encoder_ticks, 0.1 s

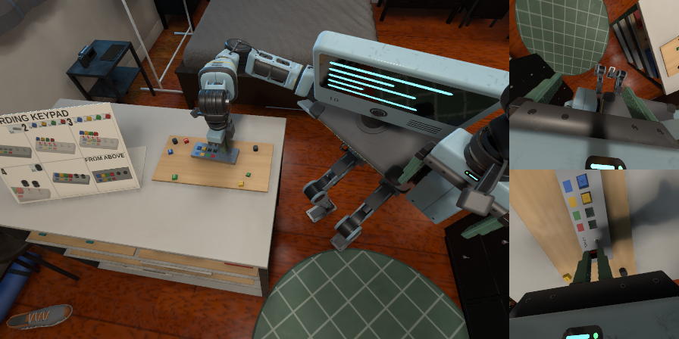R joints 148 56 -94 107 -74 99 -80, 501 -289 72, 0 1 -100, -74 -67 0, 13. L joints 30 145 53 88 151 -114 44, 355 248 373, 0 0 -100, 0 -100 0, 110. Torso joints 233. Base. Camera 693 236 766, -27 -47 -84, -83 56 -4
3735,2681,977,3264,1201,3175,1137,13,2386,3696,2654,3045,3761,749,2546,110,233,0,0,2048

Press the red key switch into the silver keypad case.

3729,2697,961,3210,1176,3175,1064,0,2386,3696,2653,3047,3761,750,2546,110,234,0,0,2048
